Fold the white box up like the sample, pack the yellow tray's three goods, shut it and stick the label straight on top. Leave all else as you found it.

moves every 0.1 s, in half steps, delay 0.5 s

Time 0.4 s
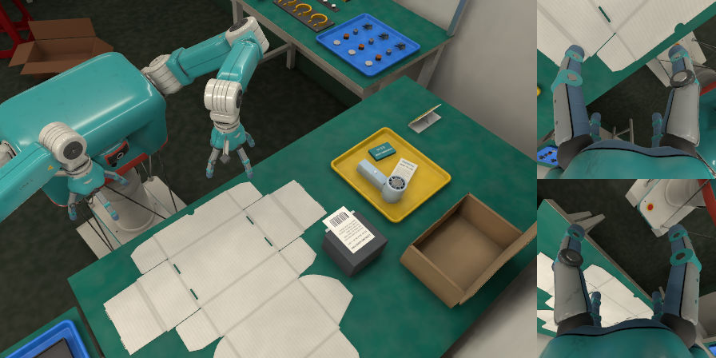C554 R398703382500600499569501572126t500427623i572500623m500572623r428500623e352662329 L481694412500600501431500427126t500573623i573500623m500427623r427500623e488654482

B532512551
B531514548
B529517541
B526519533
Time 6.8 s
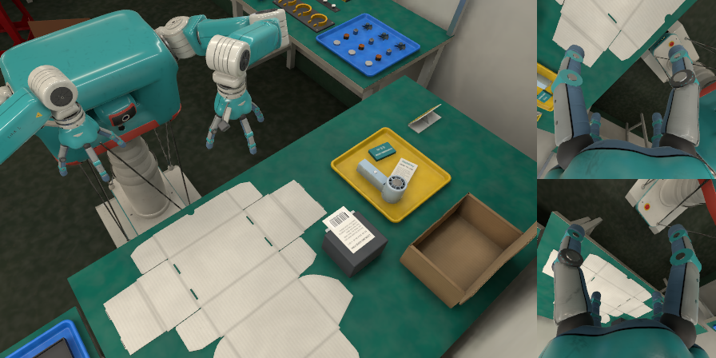C554 R397678395499600500581501559126t500427623i572500623m500572623r428500623e345649353 L484670411500600501420500440126t500573623i573500623m500427623r427500623e503643474

L496498501498500502500
L492498499497502507500
L485500496496504511500e503500506
L479500493492506515500e503498506
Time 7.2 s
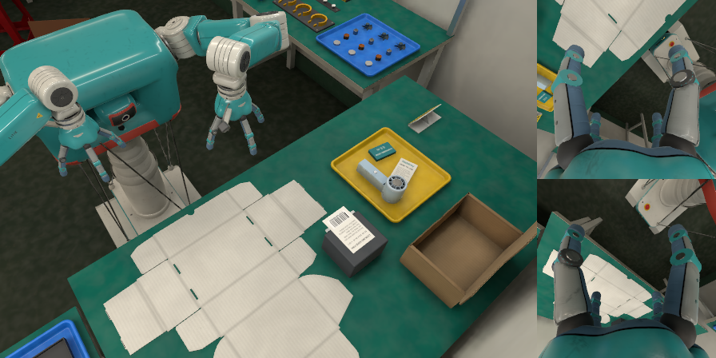C554 R397678395499600500581501559126t500427623i572500623m500572623r428500623e345649353 L484670411500600501420500440126t500573623i573500623m500427623r427500623e503644474

L472500492491508520500e506504509
L468500491488508524500e507508507
L462498488485508531500e510510513
L455492485481508535500e511508517
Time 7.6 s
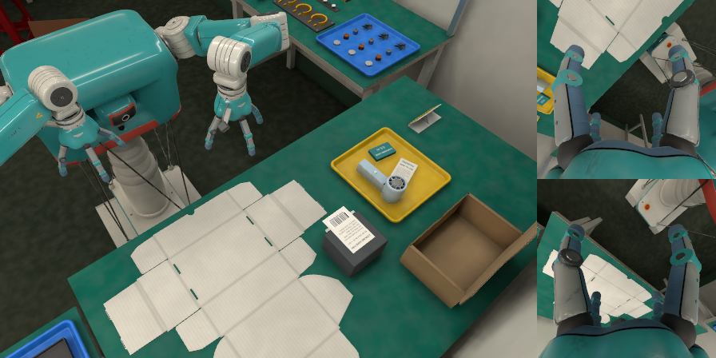C554 R397678395499600500581501559126t500427623i572500623m500572623r428500623e345649353 L482671410495600499419496442126t500573623i573500623m500427623r427500623e503644474

L453488485480508540500e512514514
L451480484479506544500e513516516
L449470484477502548500e513516520
L450460482476500550500e514516524
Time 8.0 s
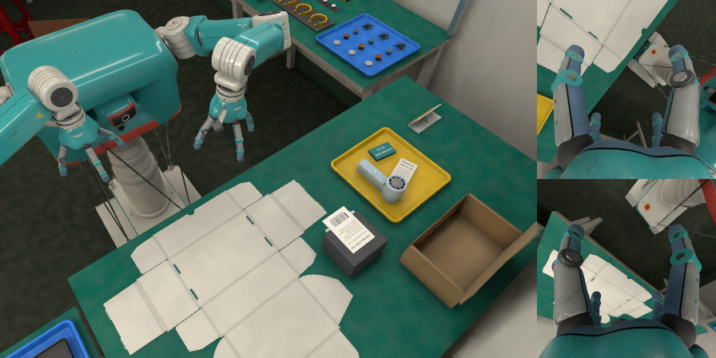C554 R397678395499600500581501559126t500427623i572500623m500572623r428500623e345649353 L475671407477597491418476448126t500573623i573500623m500427623r427500623e505645476

L454448481472496553500e514516522
L462438478471492557500e514518526
L476430476473486559500e513514528
L492422475473480559500e513514530
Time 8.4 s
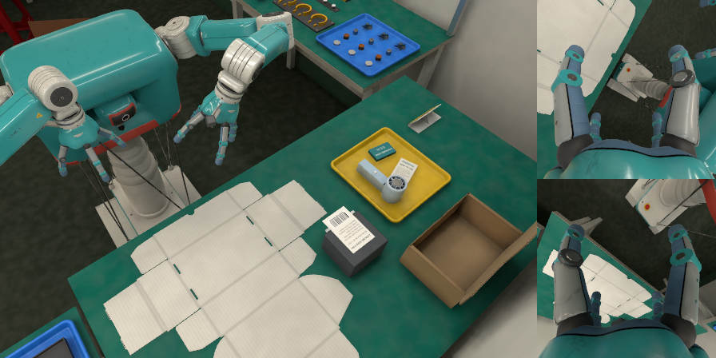C554 R397678395499600500581501559126t500427623i572500623m500572623r428500623e345649353 L464667403448582478429444457126t500573623i573500623m500427623r427500623e507648480

L510416472475472561500e515522532
L530416471478466562500e513518532
L552424469482460562500e512516535
L574436466487454561500e511522533
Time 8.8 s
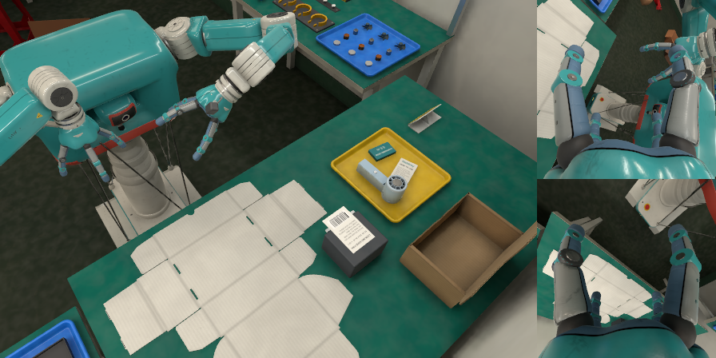C554 R397678395499600500581501559126t500427623i572500623m500572623r428500623e345649353 L455654397422548460462413469126t500573623i573500623m500427623r427500623e510651485

L592446469491450558500e509516533
L607464473499446557500e508514537
L610486476509444555500e507514529
L594506479517450556500
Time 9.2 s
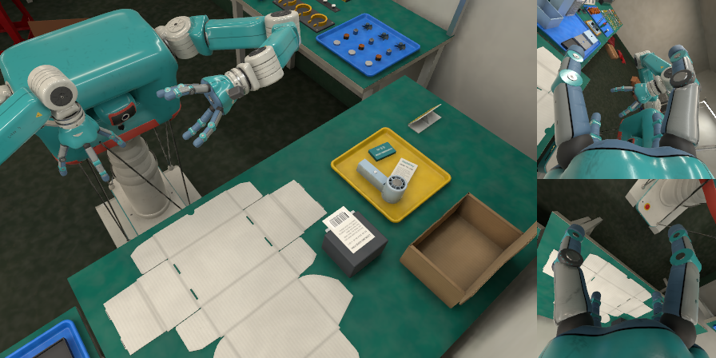C554 R397678395499600500581501559126t500427623i572500623m500572623r428500623e345649353 L461636390423504436510402481126t500573623i573500623m500427623r427500623e513654492

L576516482521456557500
L573530478526458559500e503518495
L589534474526456563500e500516486
R500498502 L603542473527452567500e500512474
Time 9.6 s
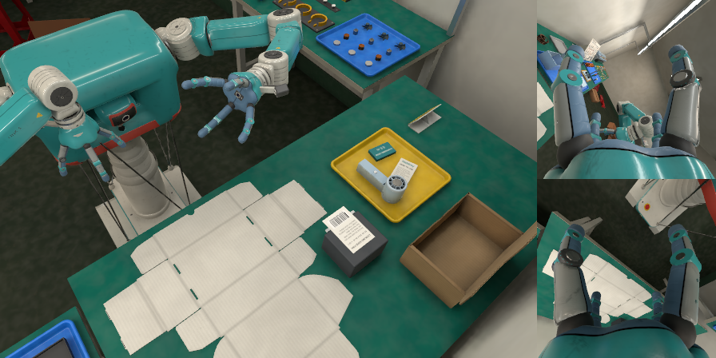C554 R397678395499600500581501559126t500427623i572500623m500572623r428500623e345649353 L484629383458478412554416495126t500573623i573500623m500427623r427500623e514658499

L608552479529450570500e497510470
L597564488531452568500e497506470
L579572499531456564500e496506472
L566578506531456564500e494512464
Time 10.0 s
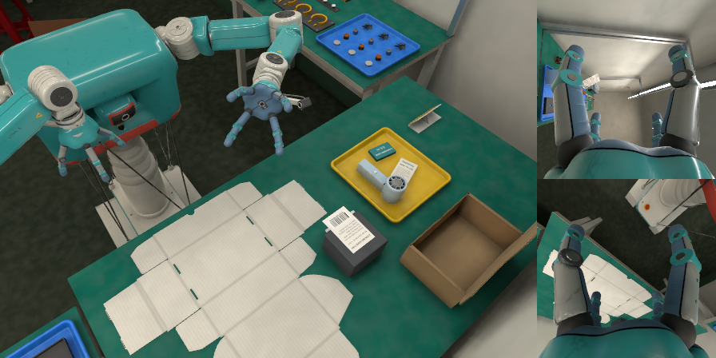C554 R397678395499600500581501559126t500427623i572500623m500572623r428500623e345649353 L503635378498485401585447506126t500573623i573500623m500427623r427500623e515660499

L556576505529456564500e491512459
L547582503527454565500e487514447
L536578500524454563500e483514444
L519578503524456559500e481512442
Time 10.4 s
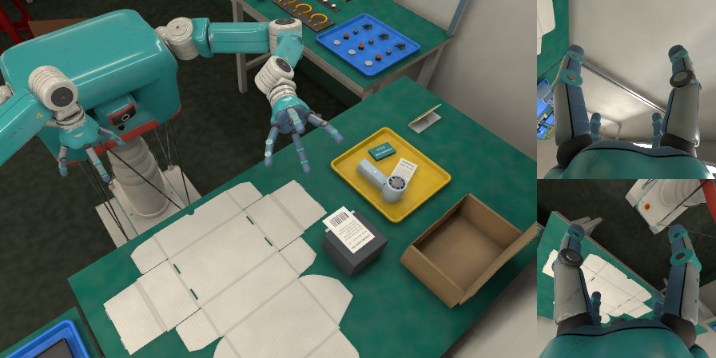C554 R397678395499600500581501559126t500427623i572500623m500572623r428500623e345649353 L525650375533516407594490532126t500573623i573500623m500427623r427500623e514662493

L505572507523458555500e479510447
L493568509524462549500e478512451
L484560513523468543500
L478552516522472537500
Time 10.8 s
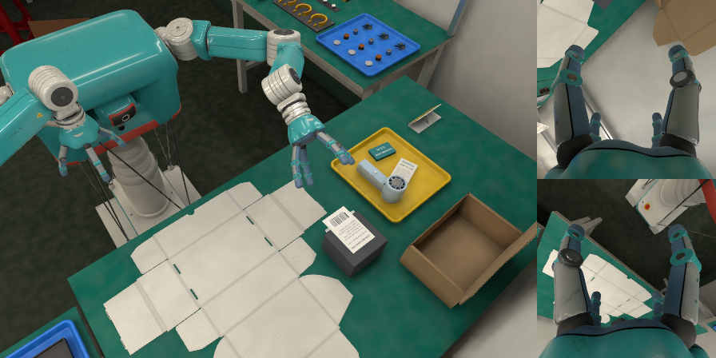C554 R397678395499600500581501559126t500427623i572500623m500572623r428500623e345649353 L535668376545552427575523562126t500573623i573500623m500427623r427500623e512665482

L476544516520474533500
L476536512519478527500
L478528512516482524500
L482520511513486518500
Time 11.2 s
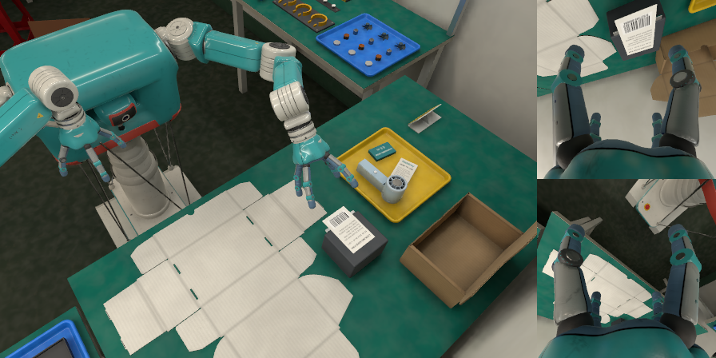C554 R397678395499600500581501559126t500427623i572500623m500572623r428500623e345649353 L535684378537578450543533584126t500573623i573500623m500427623r427500623e507667472

L485514508510492513500
L489508506507496507500
hold
L498498502500498500500
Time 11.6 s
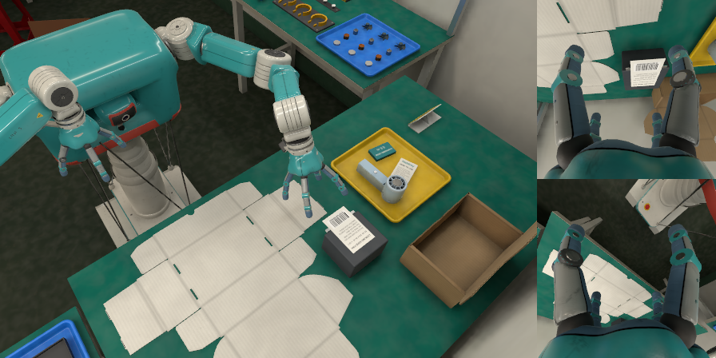C554 R397678395499600500581501559126t500427623i572500623m500572623r428500623e345649353 L530694381526591467521528594126t500573623i573500623m500427623r427500623e504668466

hold
L500496502500500500500
Rt500501500i499500500m500499500r501500500 Lt500499500i499500500m500501500r501500500
R501500496t500503501i495500502m500495502r505500502 L498498500t500496501i495500502m500505502r505500502
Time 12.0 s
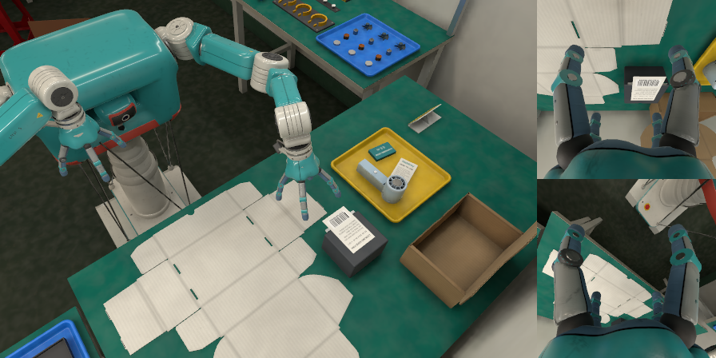C554 R397678395499600500581501559126t500427623i572500623m500572623r428500623e345649353 L527696382521594473515524596126t500573623i573500623m500427623r427500623e503668464

R506504485500504498500t500513504i481500505m500481505r519500505e489500498 L498500500t500487504i480500505m500520505r520500505
R515512467497508496500t500504500i496500500m500496500r504500500e477490498 L500506500t500496500i496500500m500504500r504500500
R526520449495512495500t500502499i500500498m500500498r500500498e474482500 L502510498t500498499i500500498m500500498r500500498
R533524438497516492500t500504498i500500497m500500497r500500497e475492498 L504512497t500497498i501500498m500499498r499500498
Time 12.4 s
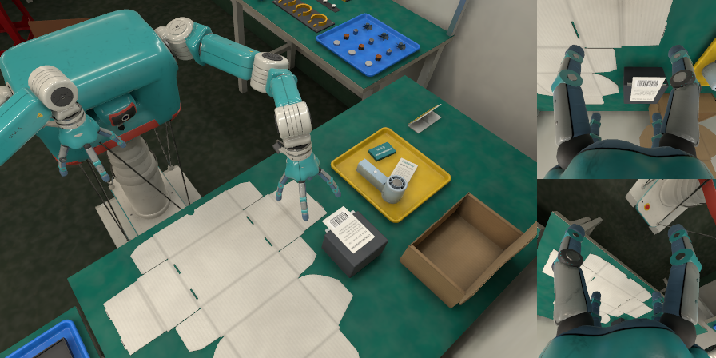C554 R397678395499600500581501559126t500428623i572500623m500572623r428500623e345649353 L528696382521594473514524596126t500572623i572500623m500428623r428500623e503668464

R535528430496518490500t500508502i488500502m500488502r512500502 L504514497t500491502i486500502m500514502r514500502
R535530428494518491500t500500499i500500499m500500499r500500499 L503514495t500499499i499500499m500501499r501500499
R535530430495516493500t500502499i498500499m500498499r502500499 L503514495t500497499i495500498m500505498r505500498
R535528430495516493500t500508498i495500498m500495498r505500498 L503514495t500493498i496500497m500504497r504500497
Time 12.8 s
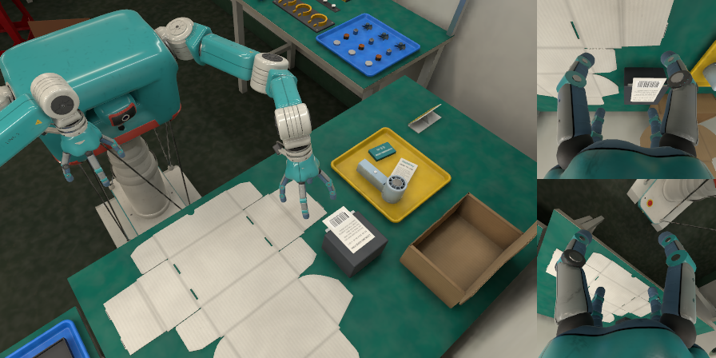C554 R401681388501600498584500555116t500435624i563500625m500563625r437500625e342647353 L528698382521594473514524596116t500565624i564500625m500436625r436500625e502669463

R535528430494518491500t500510499i492500499m500492499r508500499 L504516497t500491499i492500499m500508499r508500499
R535528430494518491500t500509499i490500499m500490499r510500499 L504516497t500491500i491500500m500509500r509500500
R537528429495518493500t500507500i496500500m500496500r504500500 L504514497t500492500i494500500m500506500r506500500
R538528431495516493500t500506500i490500500m500490500r510500500 L503514495t500493500i495500500m500505500r505500500
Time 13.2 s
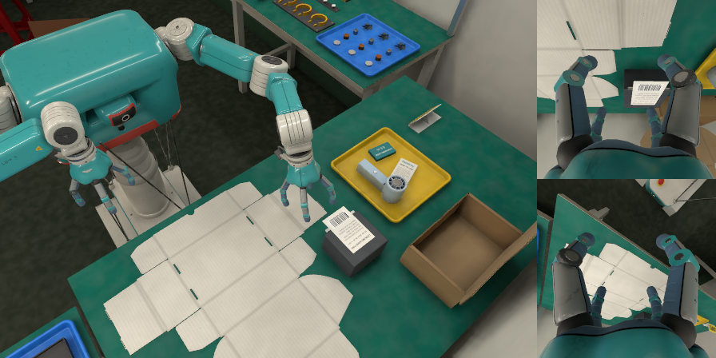C554 R409688373506600495590497543107t500439624i559500624m500559624r441500624e340651351 L529702381521594473514524596105t500560624i558500624m500442624r442500624e502671463

R536530431495516493500t500505500i494500500m500494500r506500500e514512500 L503514495t500494500i495500500m500505500r505500500
R533528430496518490500t500506500i489500500m500489500r511500500 L503514495t500494500i489500500m500511500r511500500
R535526430494518491500t500507500i494500500m500494500r505500500 L501514496i494500500m500506500r506500500
R535530430495518493500t500511500i489500500m500489500r511500500 L501514496t500489500i489500500m500511500r511500500
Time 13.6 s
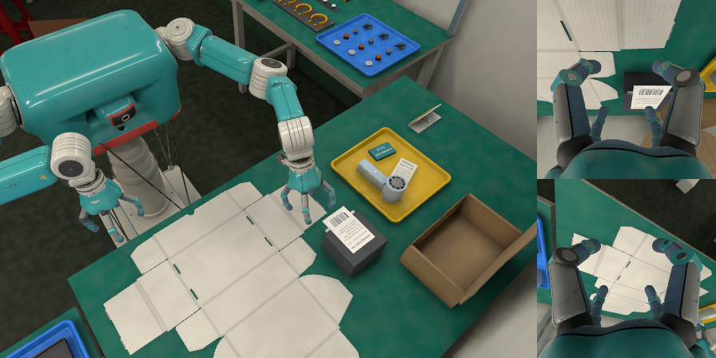C554 R417695357511599490595493531086t500451623i550500623m500550623r450500623e341656351 L530706380521594473514524596084t500549623i549500623m500451623r451500623e501673462

R538530431495516493500t500510500i494500500m500494500r506500500 L504514497t500491499i488500498m500512498r512500498
R535528430494516491500t500509500i491500500m500491500r509500500 L506514497t500482495i474500492m500526492r526500492
R535528430494518491500t500510497i483500495m500483495r516500495 L504514497t500495500i495500500m500505500r505500500
R535528430495518493500t500503500i496500500m500496500r504500500 L501514496t500495501i499500502m500501502r501500502
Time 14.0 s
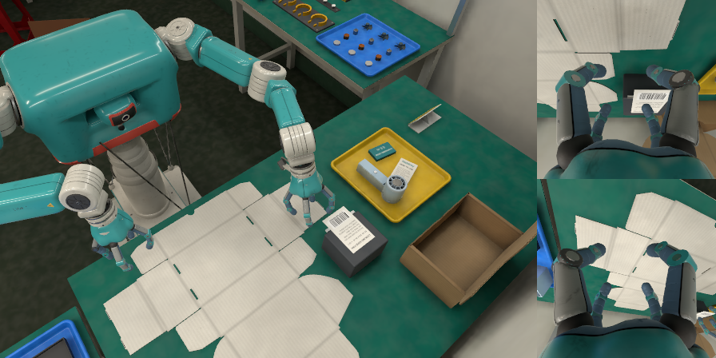C554 R425702341515598486597488519069t500458623i540500623m500540623r459500623e345660351 L530709379521594473514524596069t500541623i540500623m500460623r460500623e501674461

R535528430495518493500t500504501i496500501m500496501r504500501 L503516495i502500503m500498503r498500503
R536528431494516491500t500508502i499500502m500499502r501500502 L503514495t500497501i498500501m500502501r502500501
R534526434494516491500t500504500i496500500m500496500r504500500 L501516496t500496500i496500500m500504500r502500501
R530522445497514494500t500505500i494500500m500494500r505500500 L501520496t500496500i496500500m500504500r502500501
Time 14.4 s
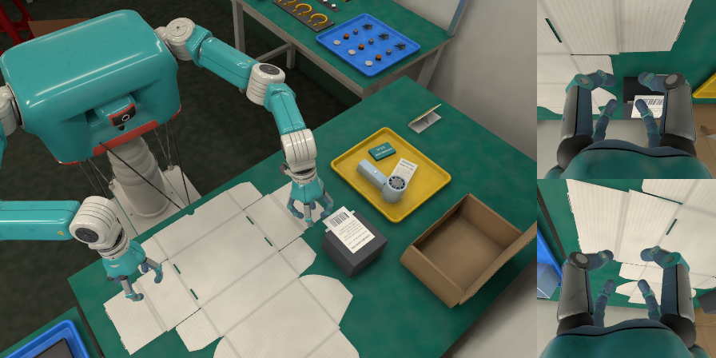C554 R433709326518596480598483507045t500471622i529500623m500529623r470500623e353664353 L532713378521594473514524596035t500526621i522500620m500478620r478500620e500676460

R520514462497510496500r505500500 L499522496t500496500i496500500m500504500r501500502
R511508478t500507498i492500497m500492497r508500497 L497522496
Rt500514494i483500492m500483492r518500492
Rt500499500i500500501m500500501r501500500
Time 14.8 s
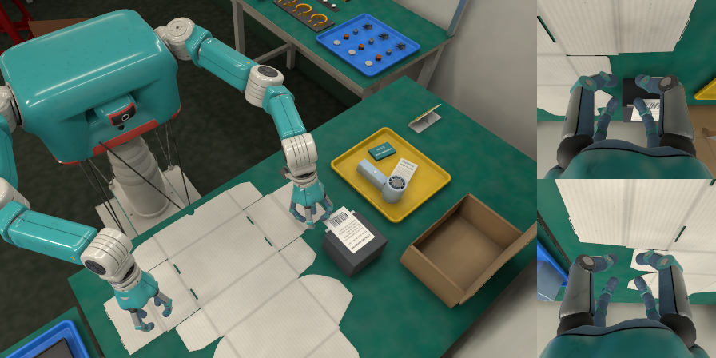C554 R440715311521595475597477496034t500477623i525500623m500525623r475500623e366669358 L533715377522594473514524596035t500524623i524500623m500476623r477500621e499676459

Rt500495502i505500503m500505503 Lt500497499i496500499m500504499r500500502
Rr492500504 Lt500492497i490500496m500510496r506500500
Lt500488494i483500492m500517492r513500496
Lt500489495i484500492m500516492r515500496
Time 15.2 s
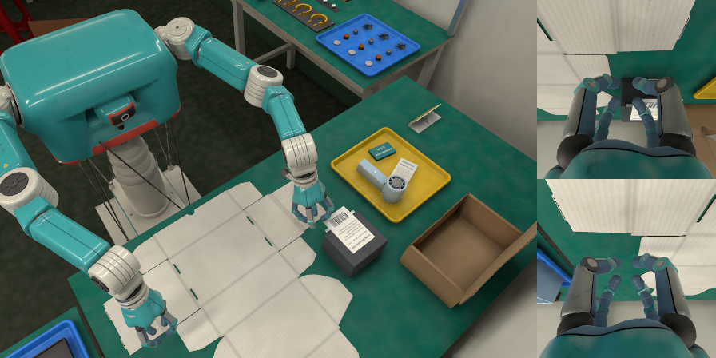C554 R443718306521594473597476492016t500485621i515500620m500515620r484500620e374670364 L533715377523593472514525596028t500520623i520500623m500480623r478500620e499677459

R500496498 Lt500507503i509500504m500491504r496500505
Li513500506m500487506r488500508
R500496502 Lr486500508
Lr486500507
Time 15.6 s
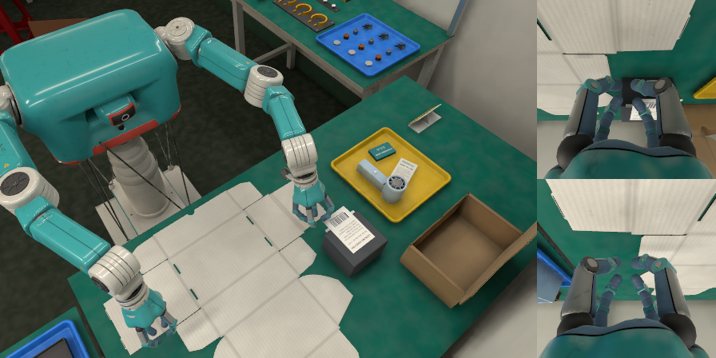C554 R443718306521594473597476492025t500481623i519500623m500519623r481500623e374670364 L533716377523594473514524596011t500513620i511500619m500489619r484500619e499677459

Lr485500506
R500500500 L502502500t500499500i500500501m500500501
R500506498 L497504507500498500500t500499500i499500500r484500505
R502514498 L492506513502492498500t500497500i496500500m500504500r493500503
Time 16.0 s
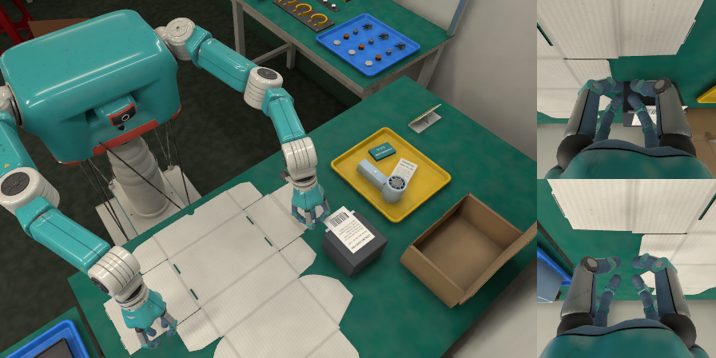C554 R443717305521594473597476492026t500480623i520500623m500520623r480500623e375670364 L532718377522594473514524596023t500519623i518500622m500482622r488500620e499678458

R503522495 L488510516503478491500t500495498i491500496m500509496r508500497
R503526495 L486510514504470487500t500488495i483500491m500518491r522500489
R502516498 L489504510503480491500t500485492i479500487m500521487r526500484
Lt500504502i506500503m500495503r495500502
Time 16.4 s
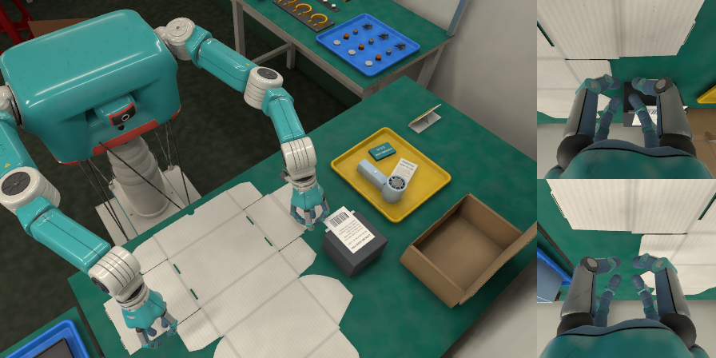C554 R443718305521594473597476492026t500480623i520500623m500520623r480500623e375670364 L531718377522594473514524596025t500519623i519500623m500481624r483500623e499678459

R498496502 Lt500507504i510500506m500491505
hold
R496498501500502500500e507508503 Lr495500502
R498498502
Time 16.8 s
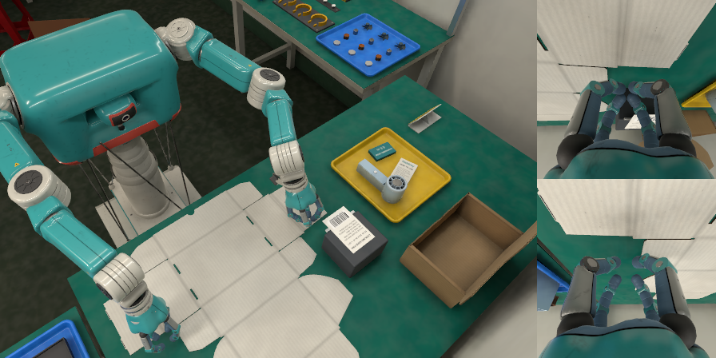C554 R444723304521594473597476492026t500480623i520500623m500520623r480500623e380672368 L529720380532593480500522598003t500509619i506500617m500493618r494500618e500680461

hold
hold
hold
Re509504507
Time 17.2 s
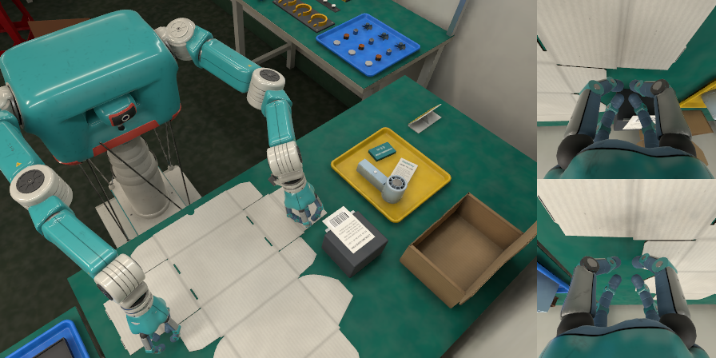C554 R444723304522594473597475492026t500480623i520500623m500520623r480500623e380672368 L530720380532593480500521598017t500515623i516500623m500485623r485500623e500680461

hold
R496504503 L498498500500496498500t500498500i497500500m500502500r502500500
R496512501e512498510 L496504501502478489500t500496498i494500497m500506497r506500497
R498520500e519490515 L492510499503458481500t500498500i498500500m500502500r502500500
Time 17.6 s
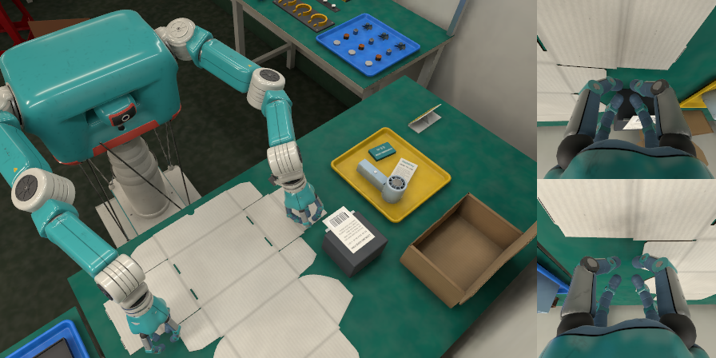C554 R444723304521594473597476491026t500480623i520500623m500520623r480500623e380673368 L530720380532593480500521598018t500516623i516500623m500484623r484500623e500680461

R501526506e514500510 L495518495503458479500t500496498i493500497m500506497r506500497
R498522500 L500524490503468483500t500501501i501500501m500499501r499500501
R498518502500500500500 L506526487503482491500t500497499i495500498m500505498r505500498
R498510502e493518495 L510526486t500502501i503500502m500497502r497500502
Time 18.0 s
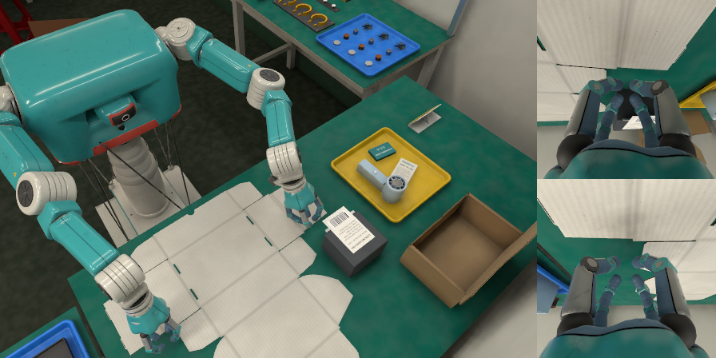C554 R443724304521594473596475491026t500480623i520500623m500520623r480500623e381674370 L529721380536592483494521598014t500514623i514500623m500486622r486500622e499680460

R498506502 L509522491
R496506501 L503516495t500502501m500497502r497500502
R496506503 L502510500
Rt500499501e502506502 L500506502
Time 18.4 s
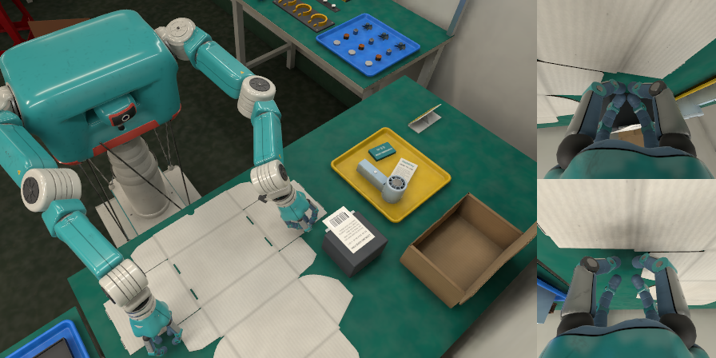C554 R444730304521594473597476491026t500480623i520500623m500520623r480500623e382675371 L530726378549587495473520594010t500512622i511500622m500489621r489500621e492681452

L500502500
R498506502t500498501i501500500 Lt500501501
Rt500497501
Li502500501
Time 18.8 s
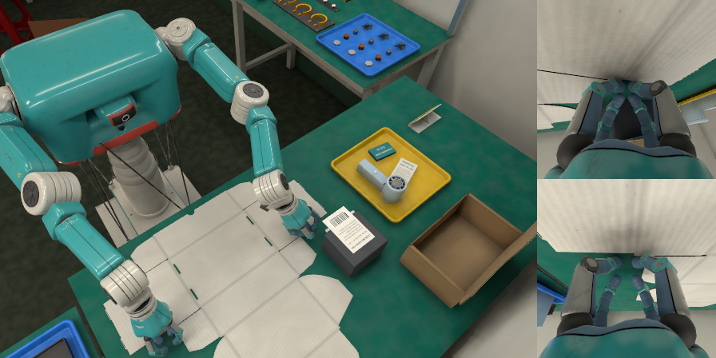C554 R444730304521594473597476492025t500481623i519500623m500520623r480500623e381677370 L531730376549587495473521594013t500513623i513500623m500487623r487500623e489683449

Ri502500501
Rt500496502e495514495 L497502505t500502501i503500501
R497504505 L493500507t500503501i504500501m500499500r499500500
R490504514t500495502 L486500514
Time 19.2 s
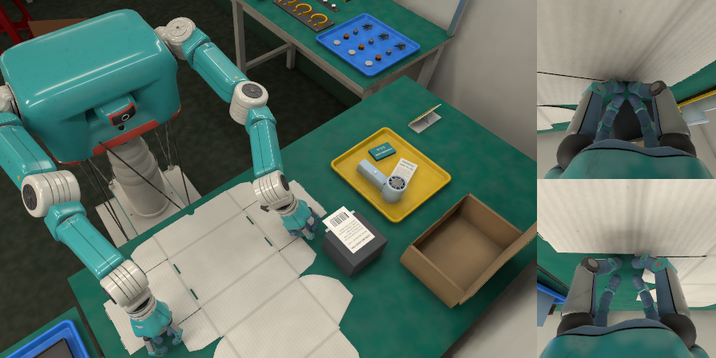C554 R443730304521594473597476491024t500482622i519500623m500520623r480500623e381677370 L531730376549587495473521594012t500512623i512500623m500487623r487500623e489683449

R481502523 L479500522500504502500t500505501i506500501m500498500r498500500
R469502533i503500501 L469500531499510506500t500505501
R458502543t500494502 L458500541500516510500t500507502i508500502m500498500r498500500
R449502551 L453502548500520512500t500508502i509500502m500498500r498500500
R448502553e436562490 L451502550500524514500t500509502i510500502m500497500r497500500
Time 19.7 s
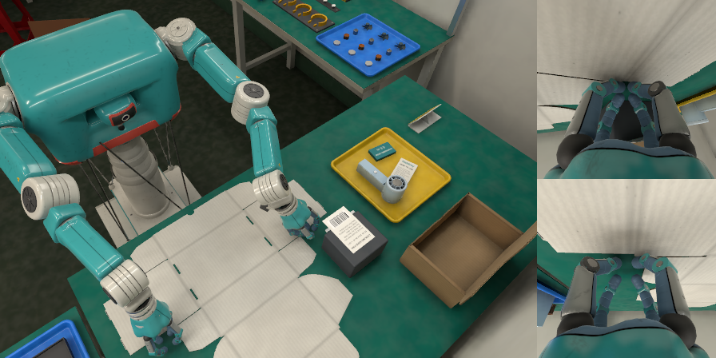C554 R443730305521594472597476492024t500482623i519500623m500520623r480500623e377684367 L530730377549587495473521594013t500512623i512500622m500486623r486500623e491684451

R448504553 L451504550500530514500t500509502i510500502m500497500r497500500
R448504553t500494502 L451504550499532516500t500509502i510500502m500497500r497500500
R448504553 L452504552498530514500i509500502
R449504551 L452504552498528512500t500507501i509500502m500498500r498500500
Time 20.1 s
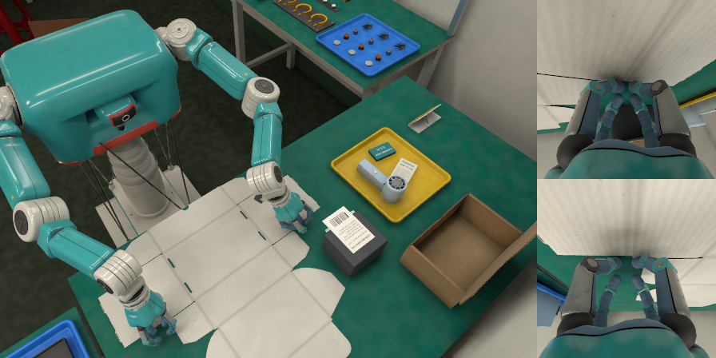C554 R437730312521594472597476492025t500481623i519500623m500520623r480500623e364700363 L523730383544589490480521596017t500514622i514500622m500485623r485500623e500687462

R449504551 L451504550498524511500t500506501
R451504548502500502500t500494503e456530503 L453504548497518509500
R462504539e461516496 L462504539499512506500
R472504529e469506495 L472504529501508504500t500499500i499500500m500505498r505500498
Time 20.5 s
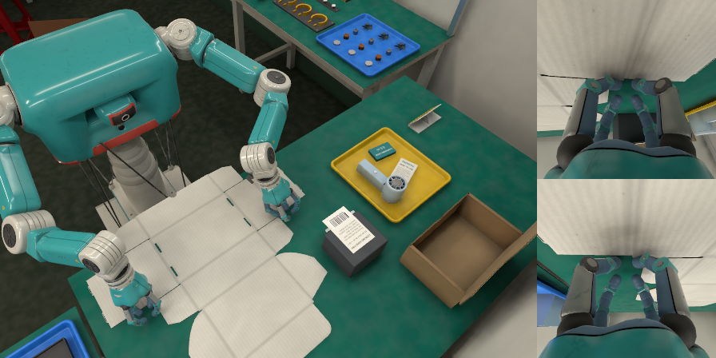C554 R426730323522594472597475492026t500481623i520500623m500520623r480500623e353711363 L514730393532593480498521598025t500520623i519500622m500481623r482500623e507690475

R484504517 L484504517t500493498i489500496m500512495r512500495
Rt500492502 Lt500488494i481500491m500519490r519500490
Lt500489495i483500492m500515492r515500492
Lt500505503i507500504m500490505r489500505
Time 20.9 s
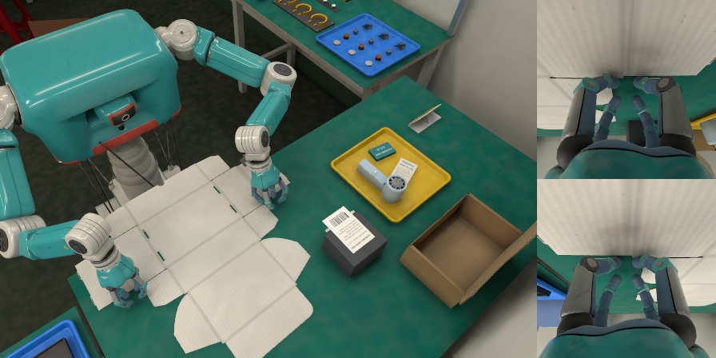C554 R417730333522594472597475492025t500481623i520500623m500520623r480500623e344716363 L504730402523594474512524596029t500522623i522500623m500480623r480500623e510692485

Lm500487506
Rt500492503 Lr488500505
L498496502
L496496503t500505502i504500501
